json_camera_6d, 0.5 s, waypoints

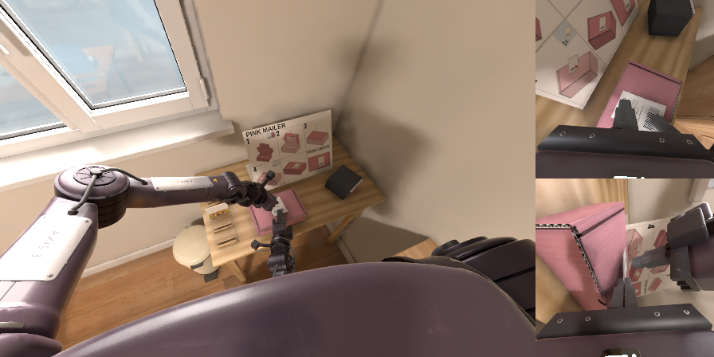R 49 140 760, 4 -62 78, -11 -78 -61, 0. L 23 83 785, 43 17 89, 65 62 -44, 0. Base. Head -14 55. Camera 792, 0 -57 -82
{"right": {"position": [0.049, 0.140, 0.760], "rotation": [-0.993, 0.061, 0.098, -0.109, -0.783, -0.612], "gripper": 0.000}, "left": {"position": [0.023, 0.083, 0.785], "rotation": [0.621, -0.767, -0.161, 0.652, 0.620, -0.436], "gripper": 0.000}, "base": [0.000, 0.000, 0.000], "head": [-0.245, 0.957]}

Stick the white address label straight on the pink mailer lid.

{"right": {"position": [0.048, 0.140, 0.759], "rotation": [-0.993, 0.062, 0.099, -0.110, -0.784, -0.611], "gripper": 0.014}, "left": {"position": [0.030, 0.094, 0.805], "rotation": [0.620, -0.767, -0.164, 0.653, 0.620, -0.435], "gripper": 0.000}, "base": [0.000, 0.000, 0.000], "head": [-0.245, 0.957]}
